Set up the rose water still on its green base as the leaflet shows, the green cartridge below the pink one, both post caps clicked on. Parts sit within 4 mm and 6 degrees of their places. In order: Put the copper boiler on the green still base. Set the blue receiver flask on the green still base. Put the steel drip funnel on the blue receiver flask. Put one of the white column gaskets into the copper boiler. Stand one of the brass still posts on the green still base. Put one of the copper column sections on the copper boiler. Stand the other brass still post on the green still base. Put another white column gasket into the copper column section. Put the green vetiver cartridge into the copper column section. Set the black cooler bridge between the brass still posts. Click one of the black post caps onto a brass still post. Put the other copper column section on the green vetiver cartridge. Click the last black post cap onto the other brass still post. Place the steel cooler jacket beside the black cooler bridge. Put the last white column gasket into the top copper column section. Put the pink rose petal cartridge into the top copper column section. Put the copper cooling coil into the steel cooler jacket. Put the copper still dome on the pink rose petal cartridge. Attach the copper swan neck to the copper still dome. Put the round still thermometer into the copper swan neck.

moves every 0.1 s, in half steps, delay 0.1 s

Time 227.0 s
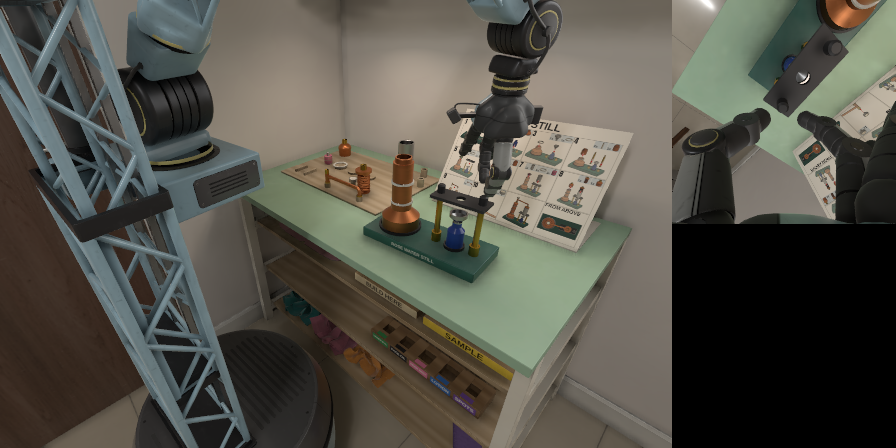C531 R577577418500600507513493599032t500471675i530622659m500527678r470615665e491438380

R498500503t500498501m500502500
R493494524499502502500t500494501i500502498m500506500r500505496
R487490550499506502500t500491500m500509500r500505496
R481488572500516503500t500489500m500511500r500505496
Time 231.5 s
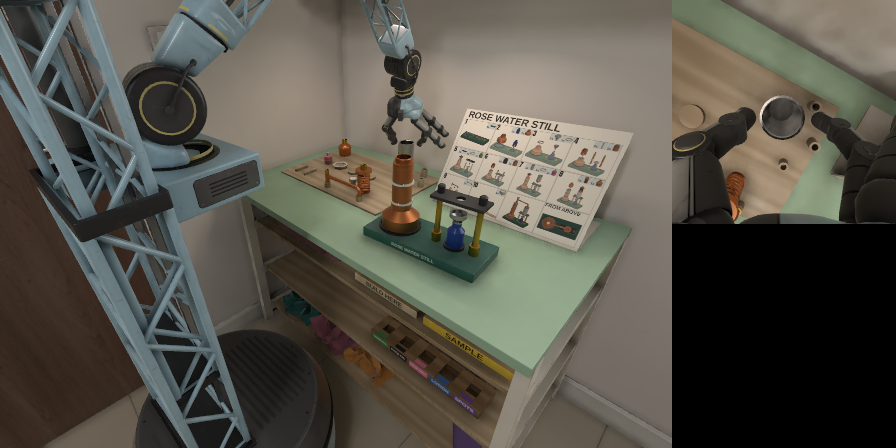C531 R559597551516594530592498460068t500453676i530625657m500544678r470624657e497448471

hold
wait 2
Rt500504500m500496500
Rt500507500m500493500
Rt500510500m500490500
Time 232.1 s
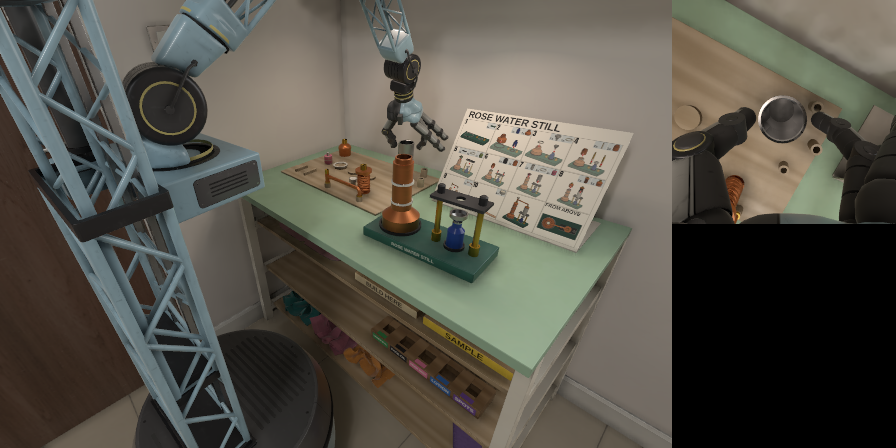C531 R559599551516594531592497460067t500454676i530625657m500544678r470624657e498449471

Rt500512500m500489500
Rt500504499i500499501m500495499r500499501
Rt500506498i500494505m500490497r500494505
Rt500509497i500493506m500484495r500493506
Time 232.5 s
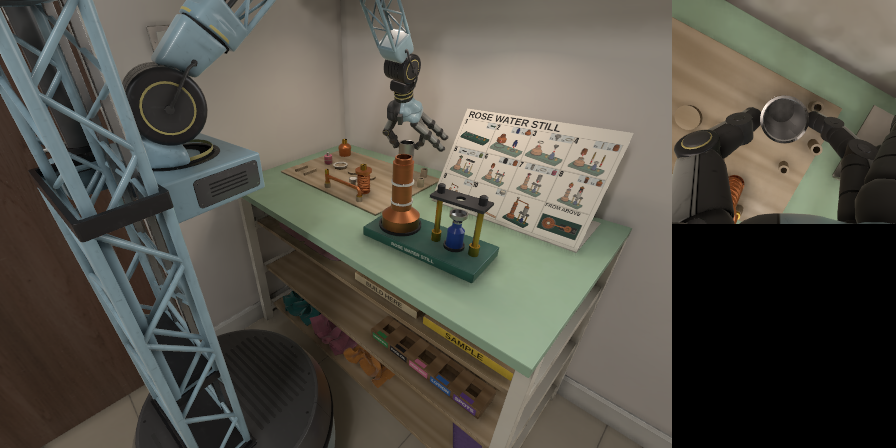C531 R559599551516594531592497460051t500462676i530625657m500537679r470624657e498449471

Ri500493506m500485496r500492506
R500494500t500510498i500492506m500485497r500492506
R500488500t500510498i500492506r500492506
R500480500i500492506r500492505
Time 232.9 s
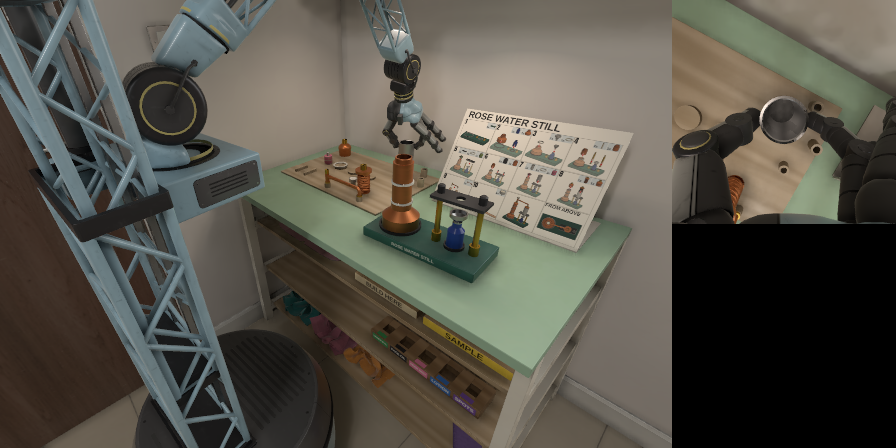C531 R559599551516594531592497460050t500462676i530617664m500535678r470616664e498449471

R500474500i500492505r500492505
R500464500i500492505r500492505
R500454500i500493504r500492505
R500460500i500493504r500492505
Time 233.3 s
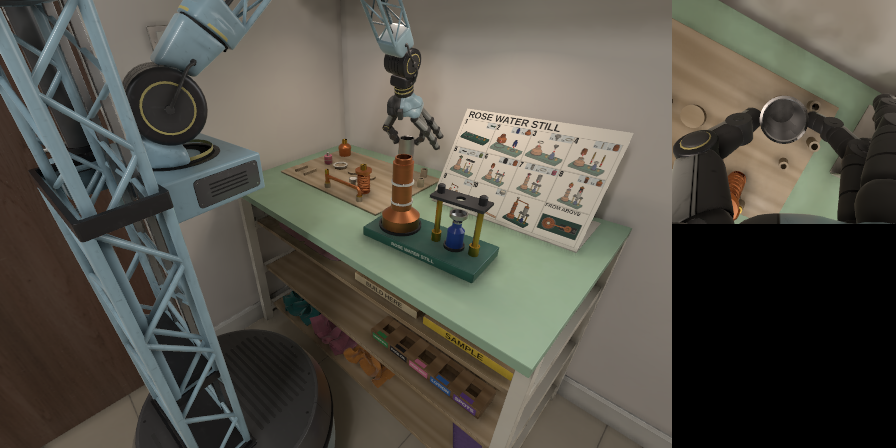C531 R559595551516594531592497460050t500462676i530607671m500535678r470606670e496446470

R500478500i500494503r500493504
hold
Ri500496502
hold
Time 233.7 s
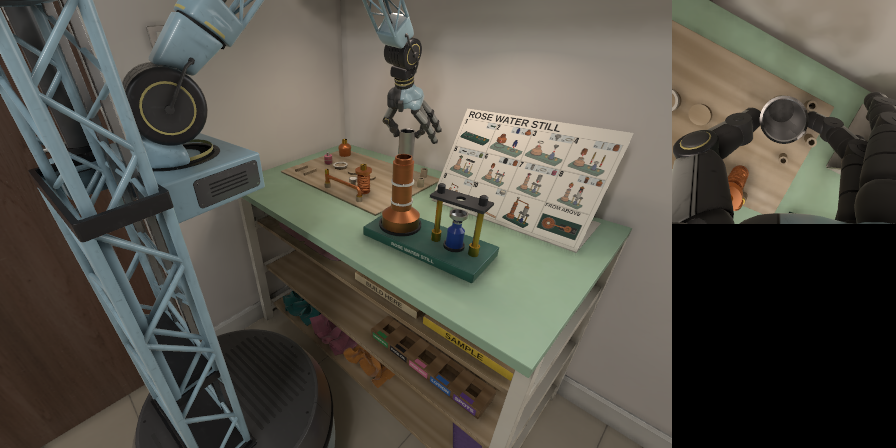C531 R559589551516594531592497460050t500462676i530599674m500535678r470598675e494443469

R498496496i500497501r500499500
R488486479
R477472457
R470460432i500499500r500498501
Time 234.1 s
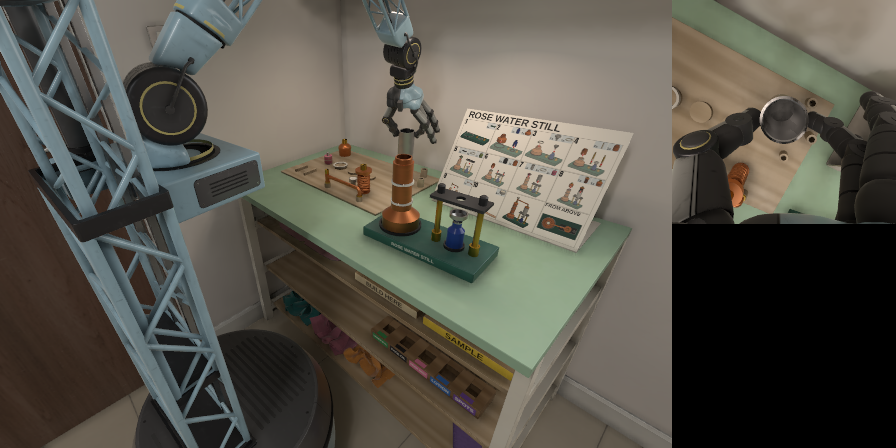C531 R558588549516594530592497460050t500462676i530596676m500535678r470596676e493442468

R472456416
R482456401
R492456391
R502458386
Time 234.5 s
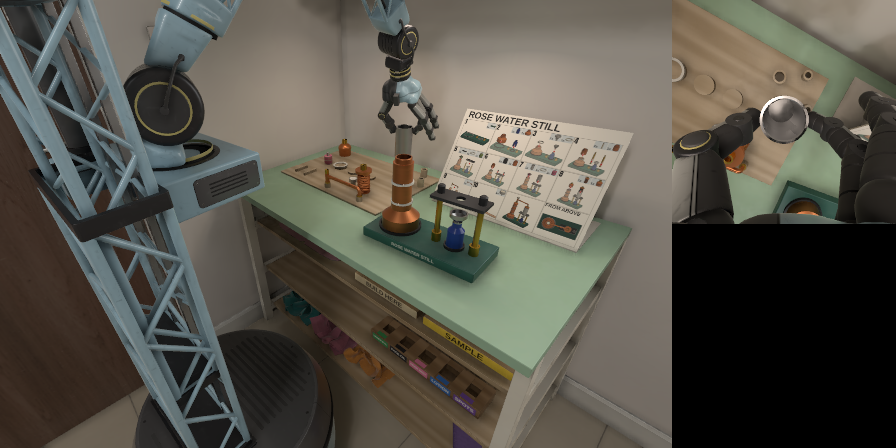C531 R553579531517594531592497460050t500462676i530595676m500535678r470595677e487432455

R510462387
R517466387e485474414
R518466388e485478418
R521466387e482480421
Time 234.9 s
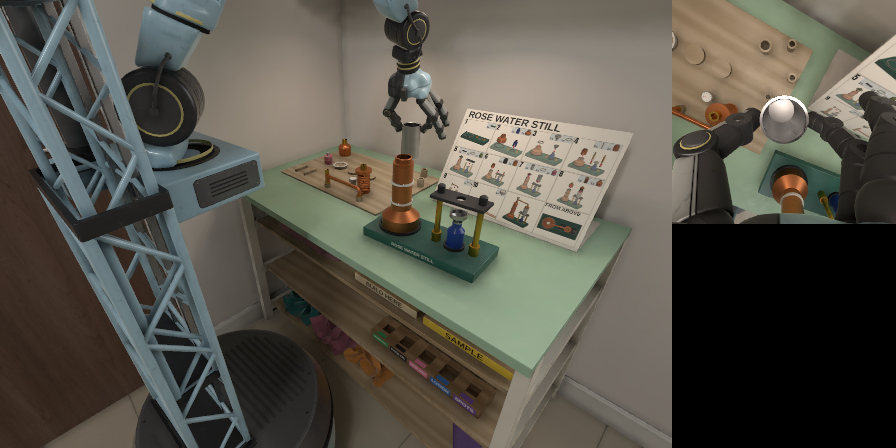C531 R555572508516594531592497460050t500462676i530595676m500535678r470594677e482425438

R521466387e478482428
R523468389e477484432
R522468386e474486437
R521468387e473486441
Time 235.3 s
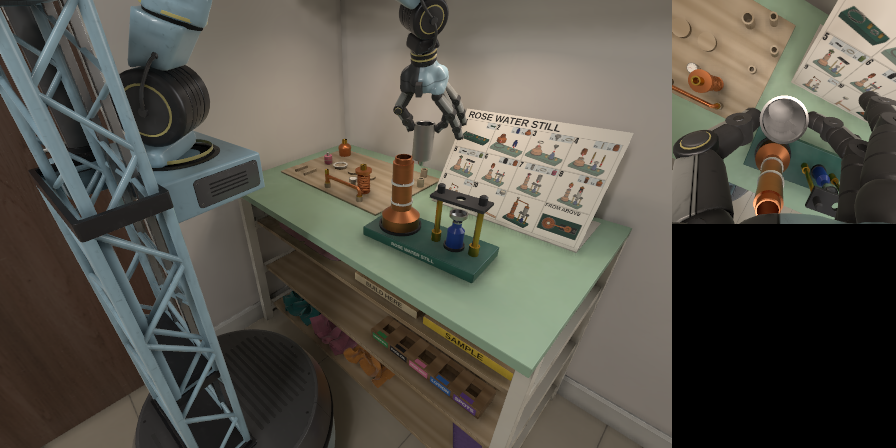C531 R560565486516594530592497460050t500462676i530595676m500535678r470594677e478421423

R521468387e472488446
R521470387e473490451
R520470386e474492454
R518470385498500499500e474492457
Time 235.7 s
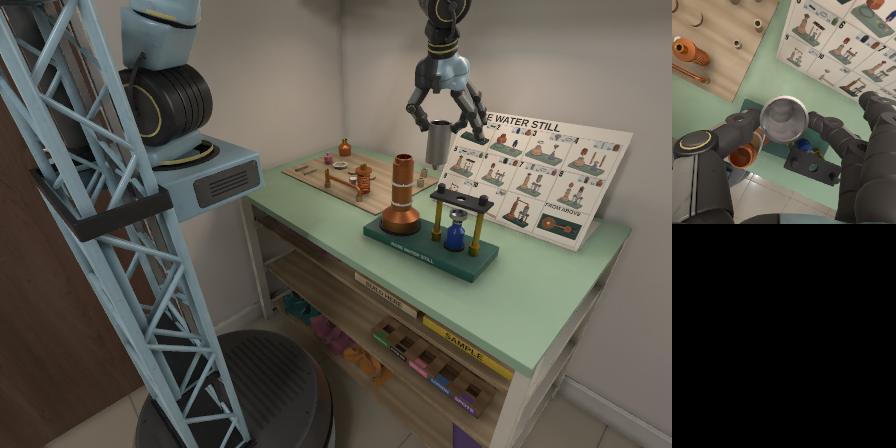C531 R564559463516594530592497460050t500462676i530595676m500535678r470594677e472418412

R515472386
R511478385
R504482385
R495488390
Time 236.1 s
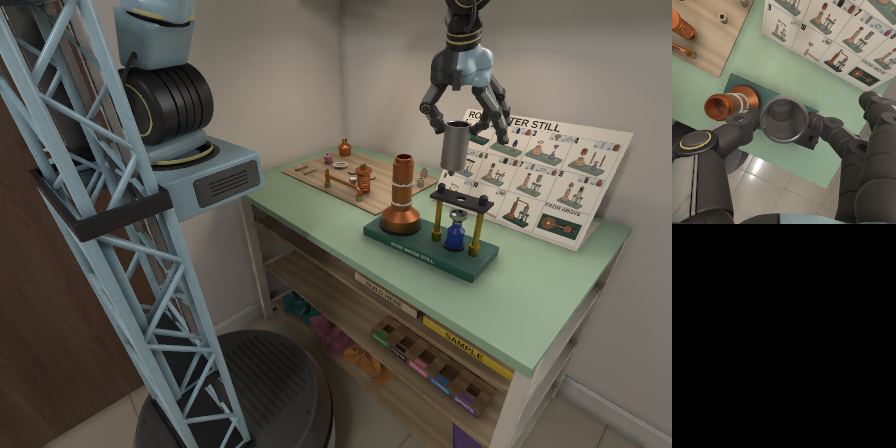C531 R566554439517594530592496460050t500462676i530595676m500535678r470594677e467417403

R488494400
R485500418
R486502436
R492500463
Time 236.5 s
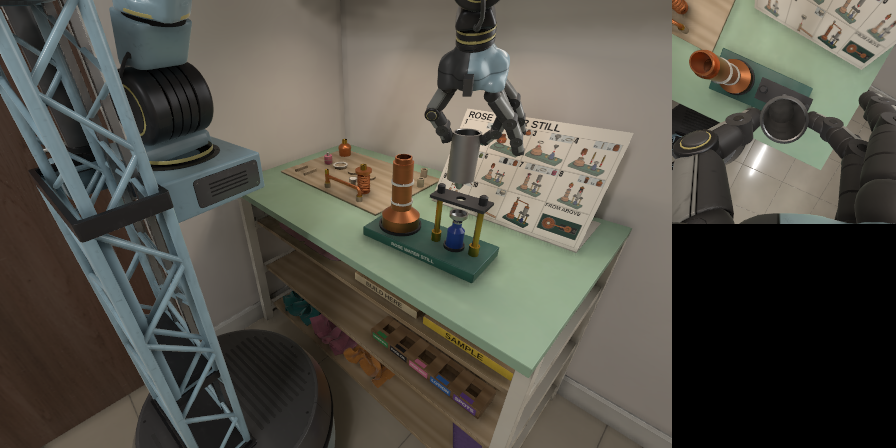C531 R564553420516594530592497460050t500462676i530595676m500535678r470594677e463416397

R498500486
hold
hold
hold
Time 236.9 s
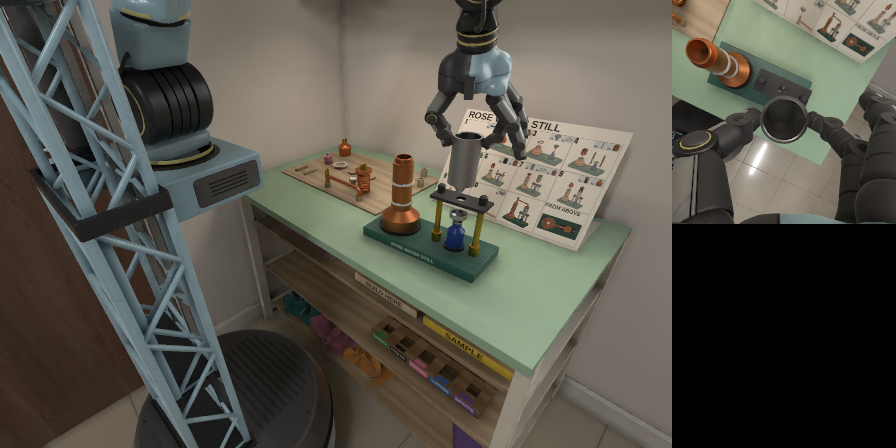C531 R563554417516594530592497460050t500462676i530595676m500535678r470594677e462416396

R506506512
R511512525
R516518533
R517518532
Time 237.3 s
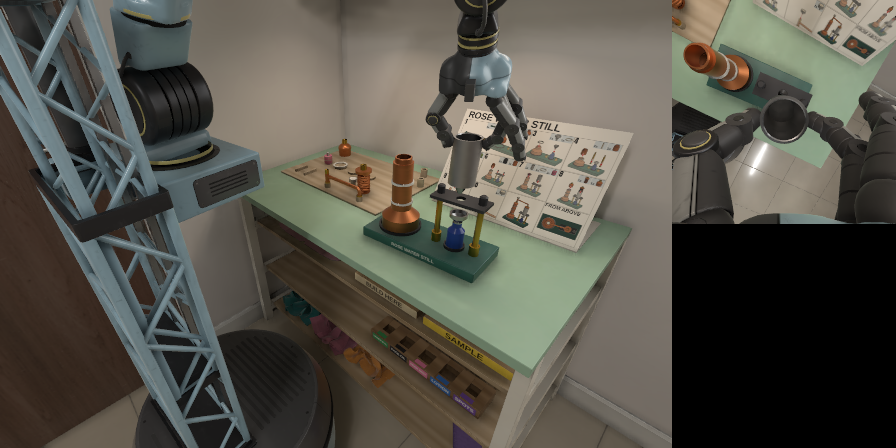C531 R565555420516594530592497460050t500462676i530595676m500535678r470594677e464417396

R515520528
R513522524
R507520515
R501518506
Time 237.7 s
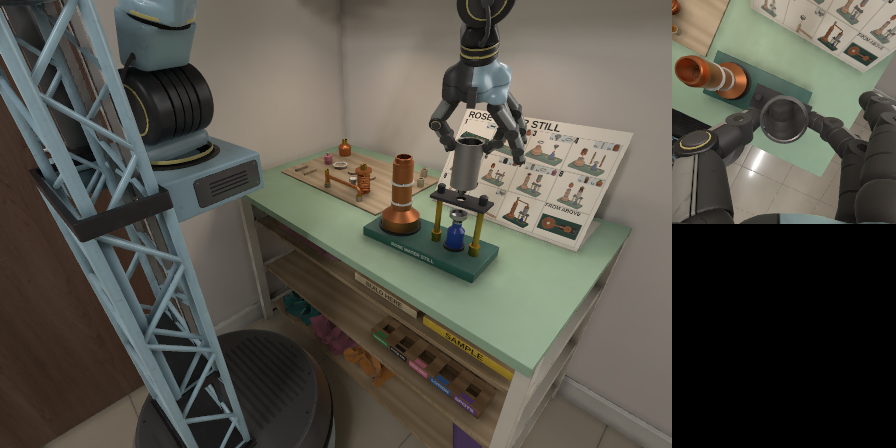C531 R568560426516594529592497460050t500462676i530595676m500535678r470594677e469419397

R498516499
R498514499
R500514500
R500514500
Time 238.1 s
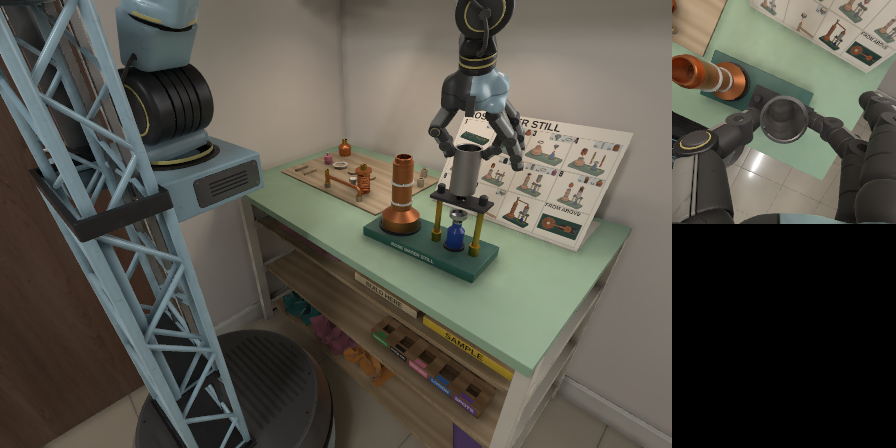C531 R568563426516594530592497460050t500462676i530595676m500535678r470594677e471420396

R500514500
R500514500e508508489
R500514500
R501514498
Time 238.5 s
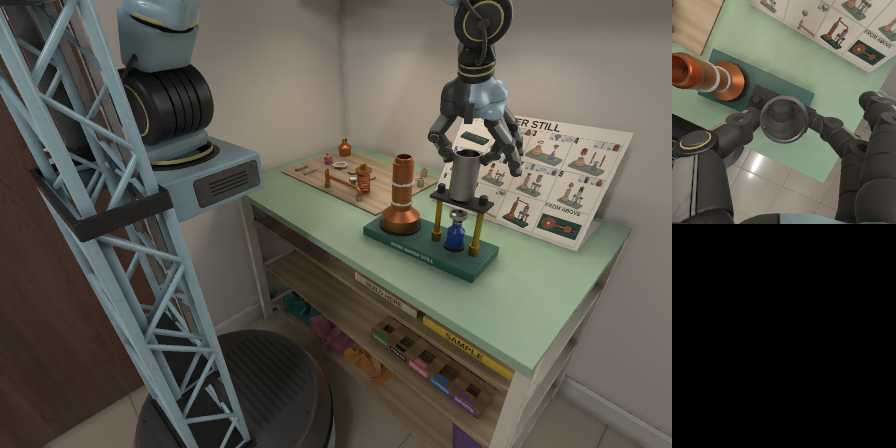C531 R568566426516594530592497460050t500462676i530595676m500535678r470594677e473421395

R500508500
R499502502
hold
hold
Rt500507499m500488497
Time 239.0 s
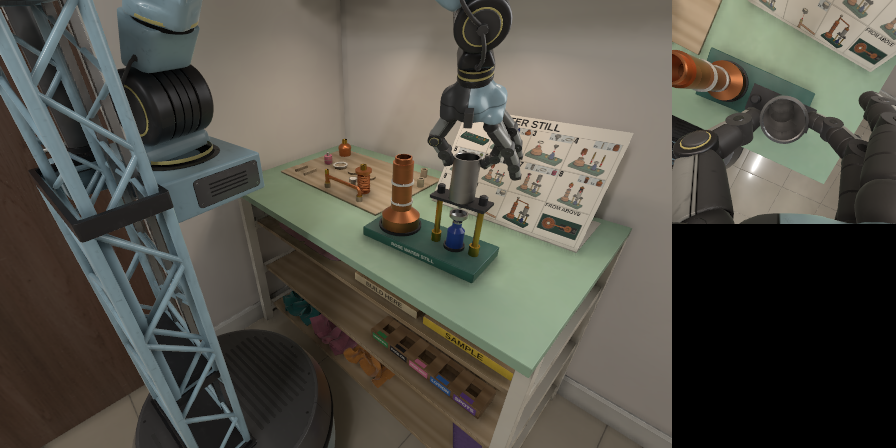C531 R568568426516594529592496460050t500462676i530595676m500535678r470594677e474422394

R500496500t500502499m500496499
Rt500499500m500501500
R500496500
R499492502t500499500m500501500
R500486500t500499500m500501500
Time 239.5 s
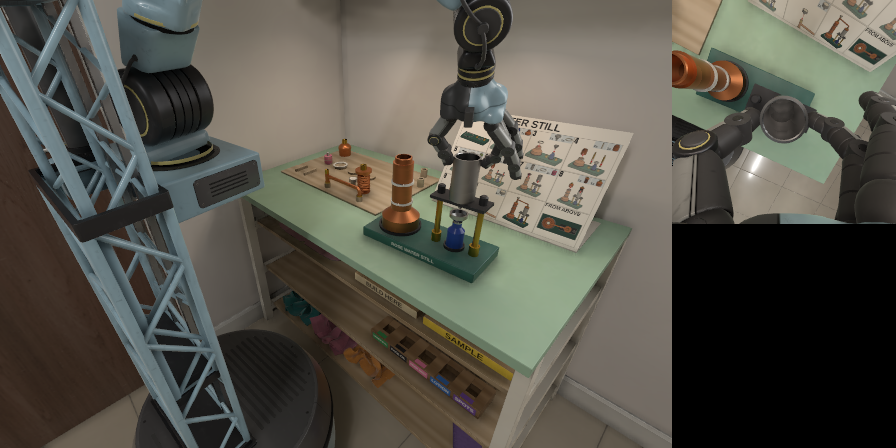C531 R568567426516594529592496460053t500461676i530595676m500537678r470594677e474422394

R500478500t500497500m500503500
R500472500t500493500i500510495m500507500r500510495
R500460500t500492500i500517491m500508500r500517491
R500456500t500494500i500517491r500521487
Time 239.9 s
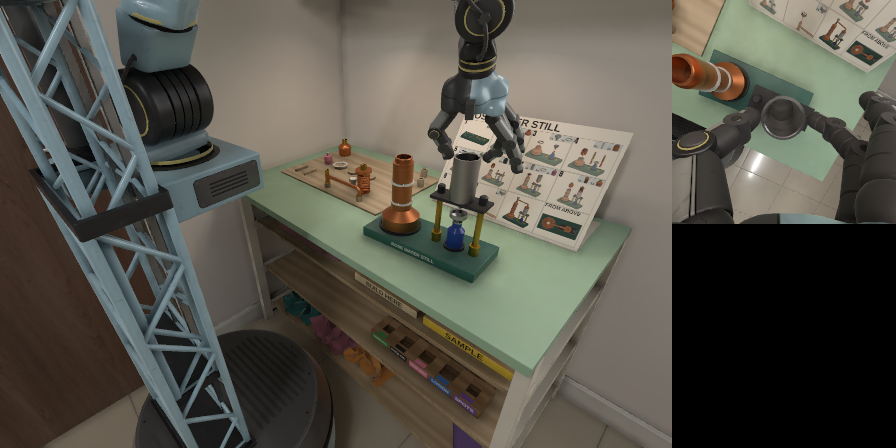C531 R568563426517594529592496460058t500458676i530596675m500539678r470596676e472421395

R500468500i500516489r500519487
R499488502i500514490r500513490
Ri500511491r500509493
Rr500505496
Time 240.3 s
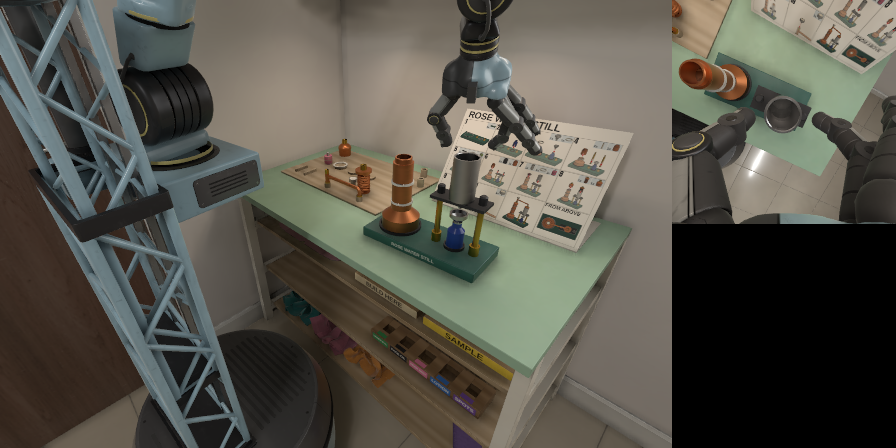C531 R568557426516594529592496460069t500453676i530617663m500545678r470620661e468418397

Ri500502498
R496496512t500499500r500501499
R486492537i500503497r500501499
R475492566499498502500i500505496
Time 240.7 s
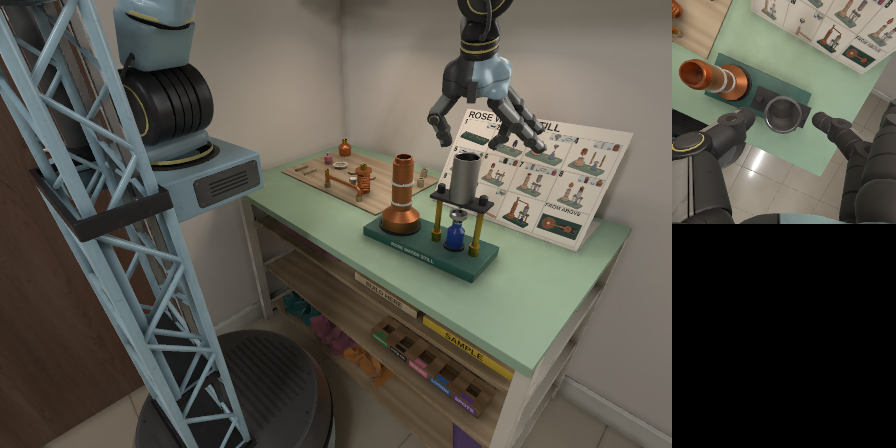C531 R568557426516594530592497460069t500453676i530621660m500545678r470623658e468418397

R466498586499496502500
R460510597497494500500
R454520602496492502500
R453528604496492502500
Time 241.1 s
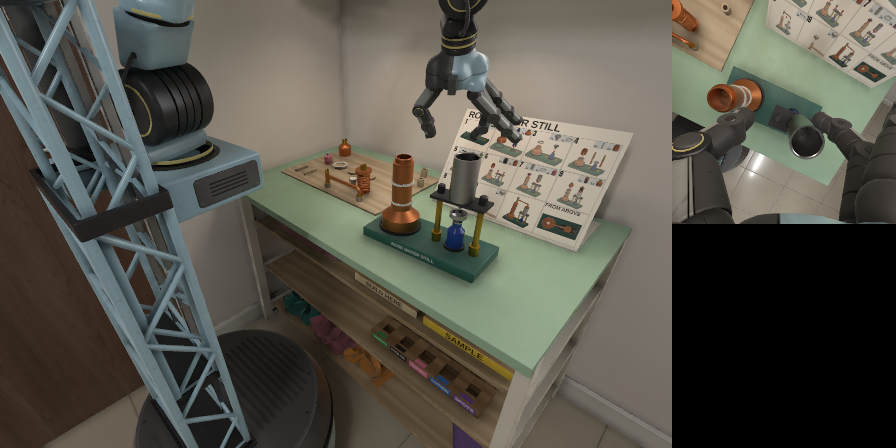C531 R562557442515594529593497462070t500452676i530623659m500545678r470623658e465416404

R454536602498492503500e517504532
R454540600499492502500e522506531
R451542600497492500500e525508537
R451542603497492500500
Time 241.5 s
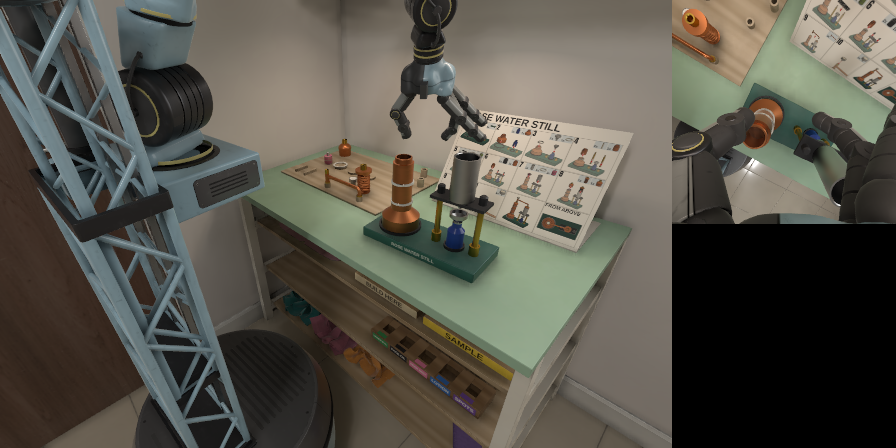C531 R552564463512595528595497468070t500452676i530623658m500545678r470623658e468416412

R452544601496492502500
R454544600496494502500
R454544600497494500500
R452542598497494500500
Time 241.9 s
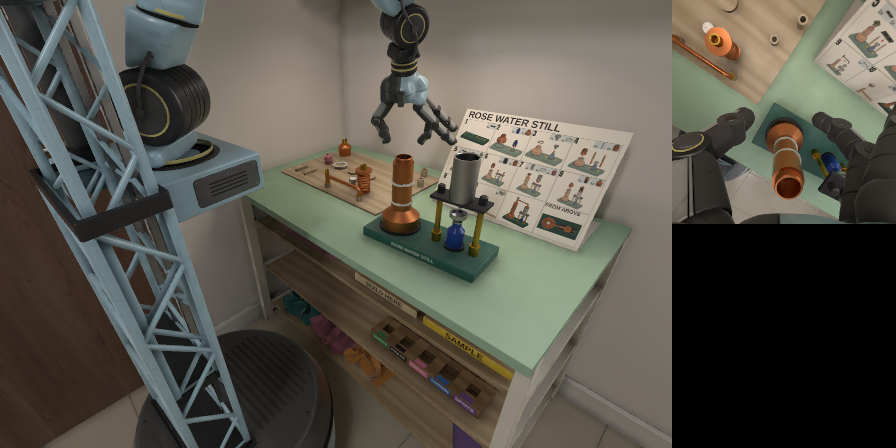C531 R543573483510596526596498473070t500452676i530623658m500545678r470623658e474419423

R454542595497492500500
R456542596497492500500e525522565
R456542596497492500500
R456540596499494502500
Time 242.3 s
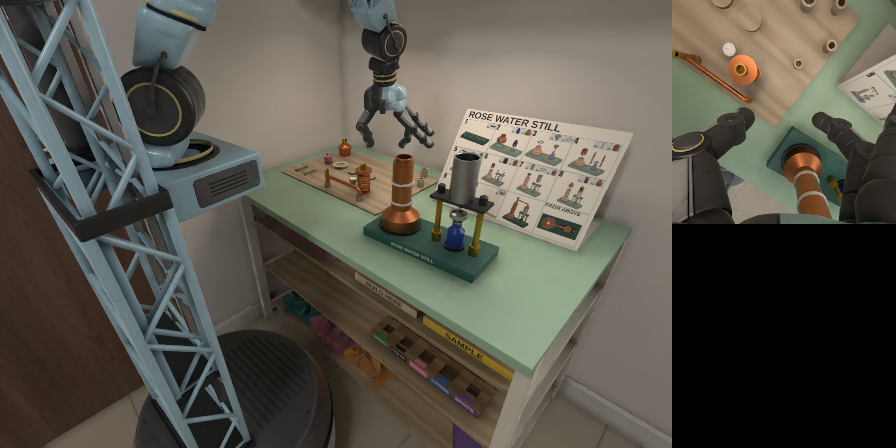C531 R534581503508597524597498477070t500452676i530623658m500545678r470623658e479422437

R455542598497494500500
R454544600497494500500
R454544600497492500500
R454544600497492500500
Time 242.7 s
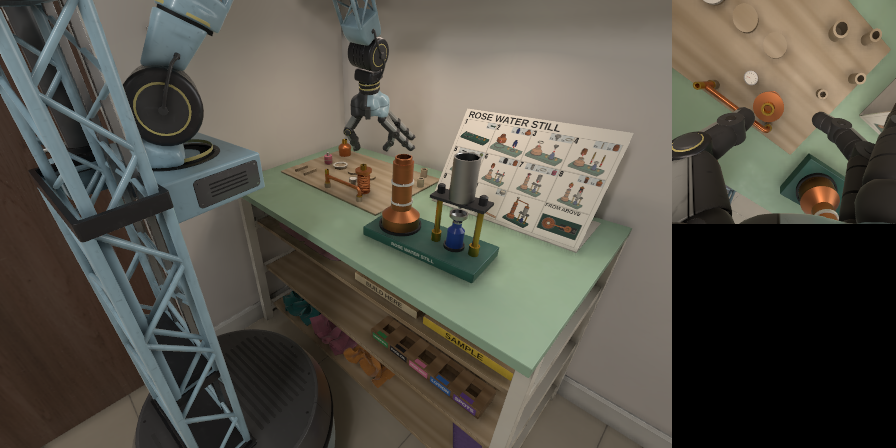C531 R524590523506597522598498482070t500452676i530623658m500545678r470623658e482428454

R454542600497492500500
R452544601497494500500
R455544601497494500500
R456544599497492500500
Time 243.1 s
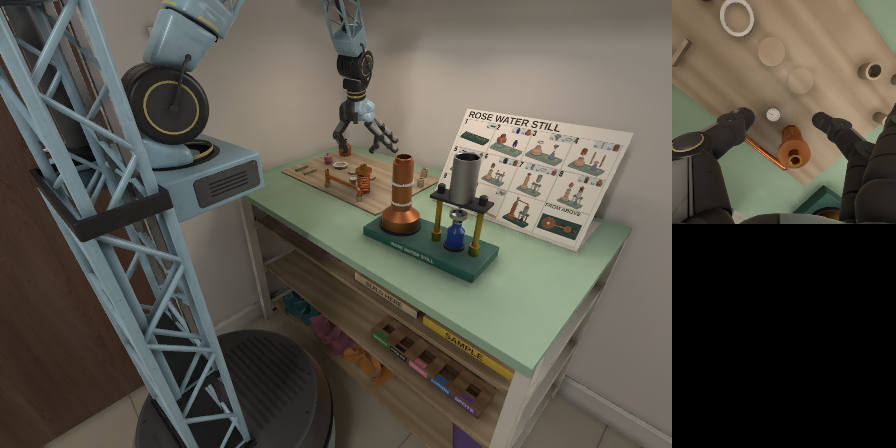C531 R515599543503598520599499487070t500452676i530623658m500545678r470623658e481436472

R455544601498492499500e488548582
R456544596498494499500
R458540590498494499500
R462536581
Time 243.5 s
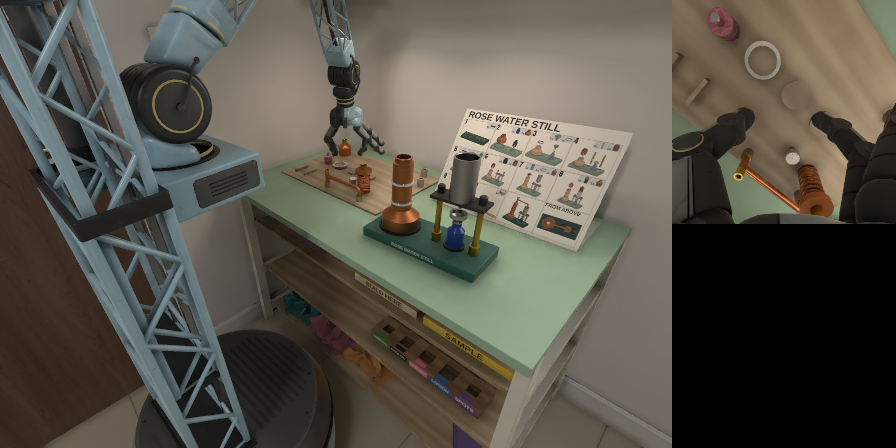C531 R506608564502598518600499492070t500452676i530623658m500545678r470623658e479446490

R470528567500498500500
R479522547
R489510522
R497502508
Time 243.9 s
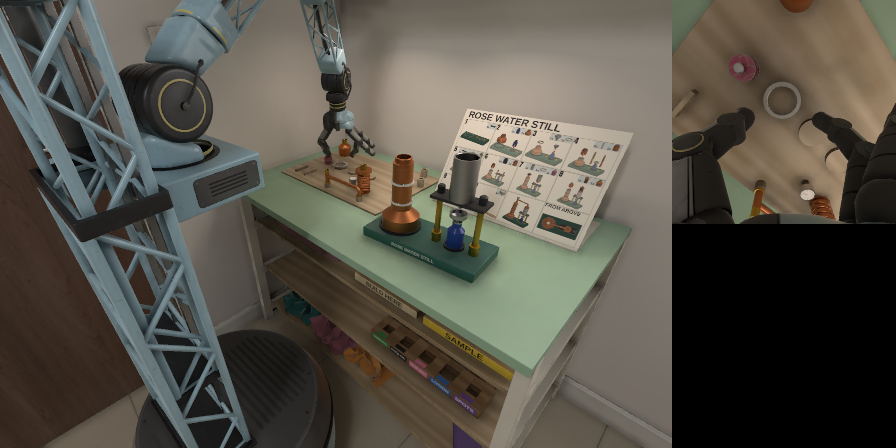C531 R500614578502599517600499494070t500452676i530623658m500545678r470623658e475453501

hold
hold
R502520504
R503536507500498500500
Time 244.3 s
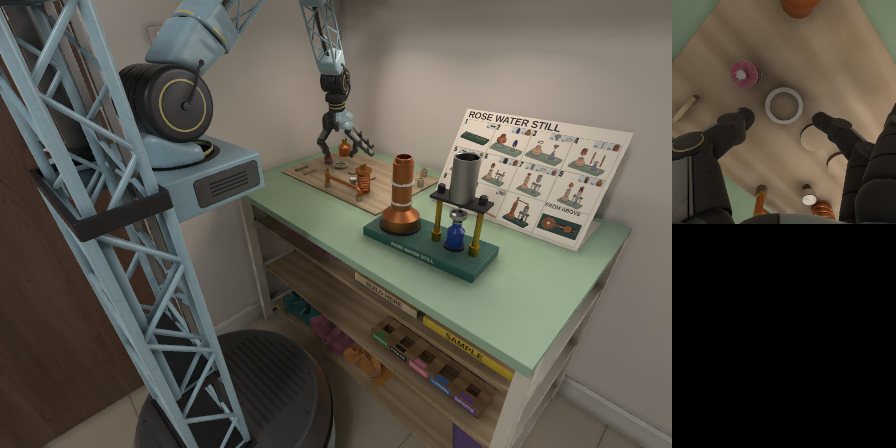C531 R499615579502598517600499494070t500452676i530623658m500545678r470623658e475454502

R504546505
R503538502
R500530500
R500524500
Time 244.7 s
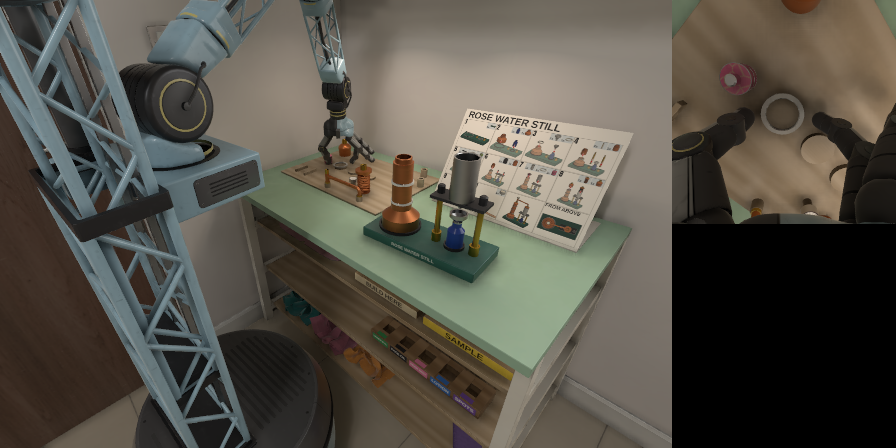C531 R500622580501599517600499495070t500452676i530624658m500545678r470623658e477459505

hold
R501506498
hold
Rm500502500
Rm500502501
Rt500503500i500501499m500497500
Rt500507500m500493500
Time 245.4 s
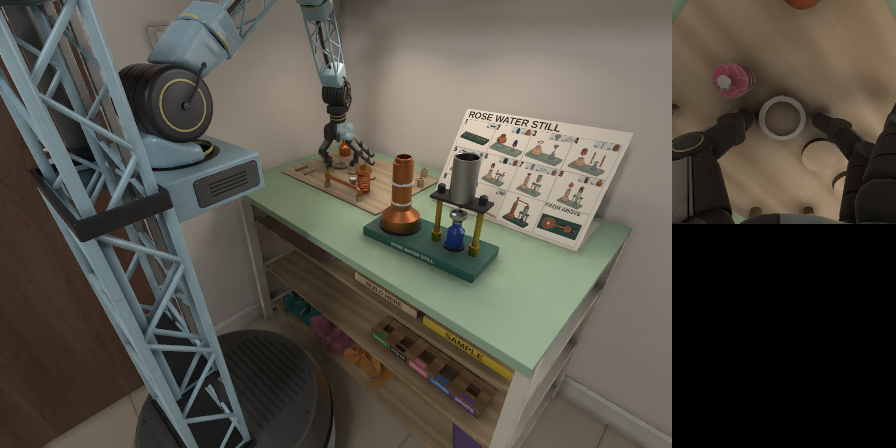C531 R500625580502598518600499495070t500452676i530623658m500545677r470623658e477461507

Rt500510500m500490500
Rt500512500m500488500
Rt500512500
Rt500503500i500501499m500496500r500501499
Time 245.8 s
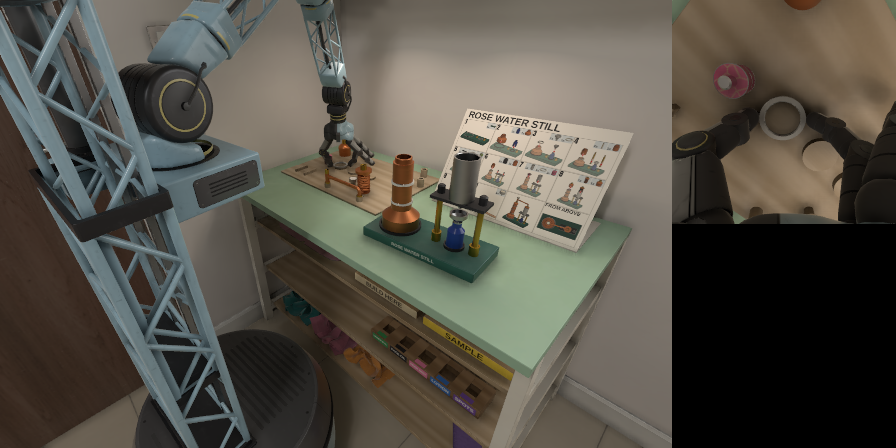C531 R500625580501598518600499495054t500458676i530623659m500536678r470623658e477461507

Rt500505499i500498502m500493499r500497502
Ri500493506m500492499r500492506
R500504497t500507499i500491507m500491499r500491507
R500500497i500491507r500494505
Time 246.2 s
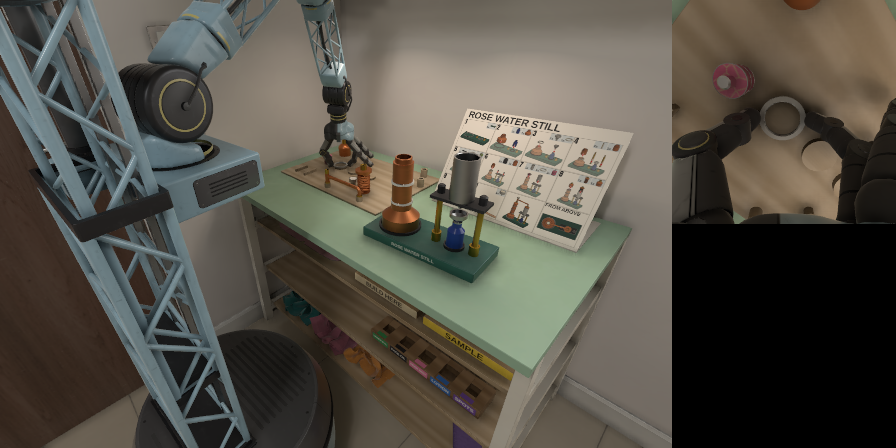C531 R500625580501598518600500495052t500459676i530618663m500535678r470614666e478461506

Ri500493505r500497502
R500498497i500494504
R500494500
R500490500i500496503m500491498r500497502
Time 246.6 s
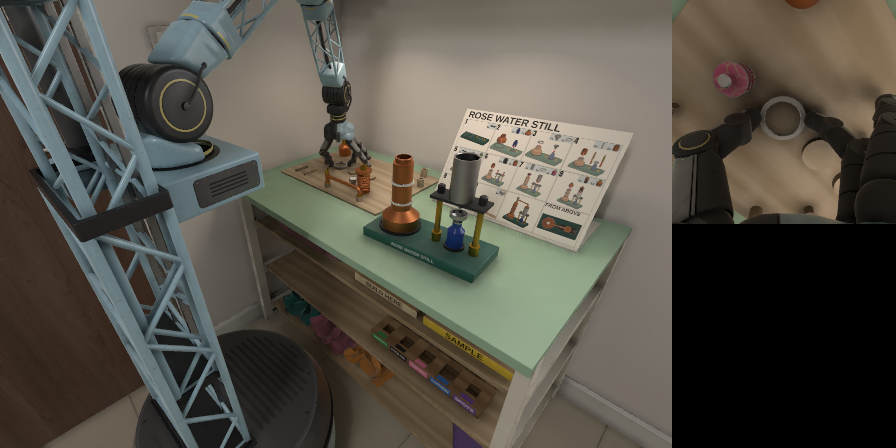C531 R500625580502598517600499495051t500460676i530609670m500535678r470609670e477461506

R500482500i500496503r500496503
R500476500
R500470500i500501499r500499501
R500470500r500502499
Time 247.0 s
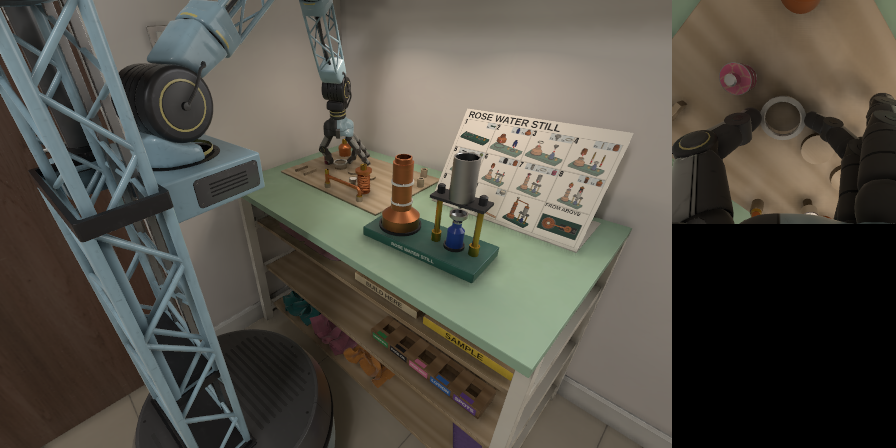C531 R500621580502598517600499495051t500460676i530605672m500535678r470606672e476459505

R500480500
hold
R500498500
hold
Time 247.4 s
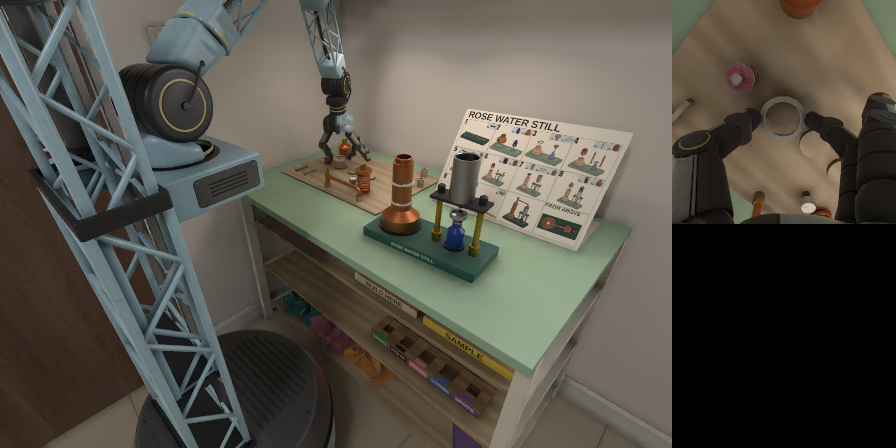C531 R500618580502598517600499495051t500460676i530603673m500535678r470608671e475456503

hold
hold
R508488479
R516476453
R525462427
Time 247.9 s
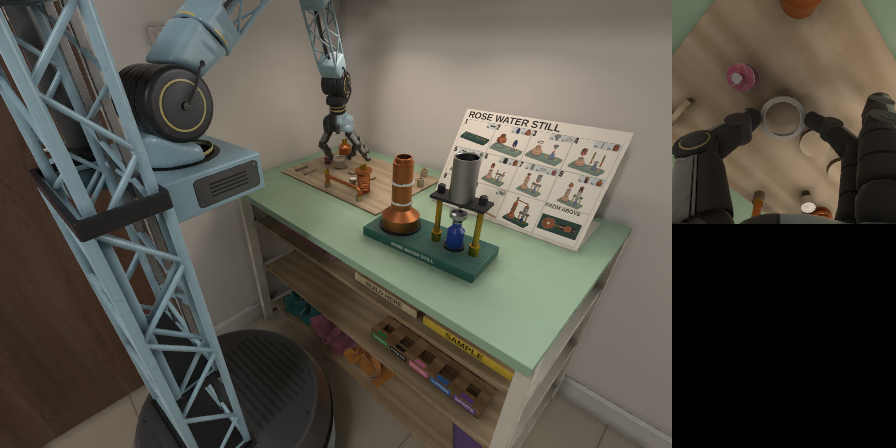C531 R500617579502598517600499495051t500460676i530603673m500535678r470608670e475455503

R527458414
R530452406e518446422
R533450398e519446415
R534448397e515448413
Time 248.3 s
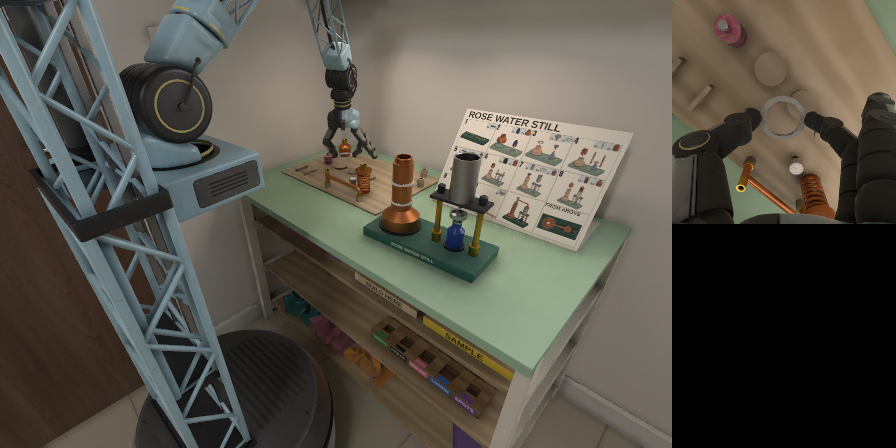C531 R506609562502598518600499495051t500460676i530603673m500535678r470608670e478445490

R533450398e512450410
R533448398e508452410
R534450397e503456409
R534450397e499458408
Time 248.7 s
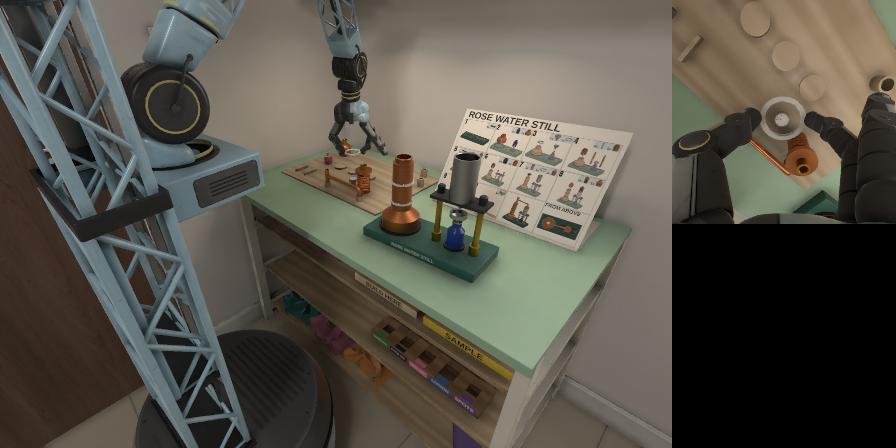C531 R512598542502598518600499495051t500460676i530603673m500535678r470608670e480435472

R533450398e493462409
R534448401e488462410
R535448400e484464412
R536450398e480466414
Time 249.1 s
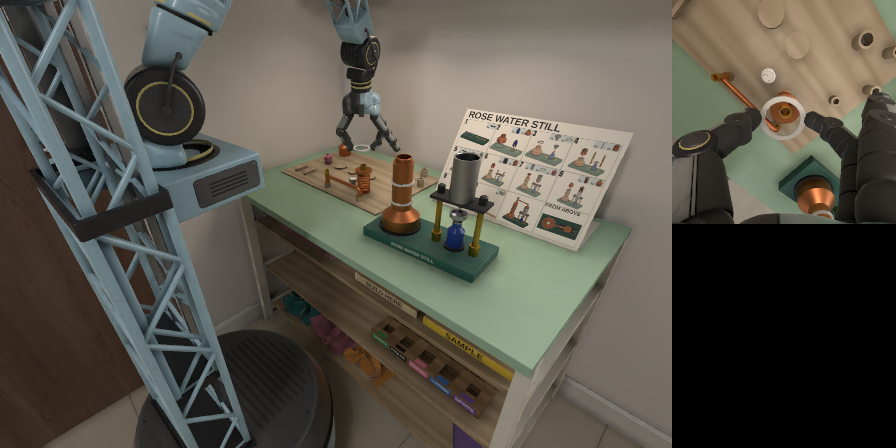C531 R519588521502598518600499495051t500460676i530603673m500535678r470608670e479426453

R533450398e476470419
R535450400
R535450400
R536454398
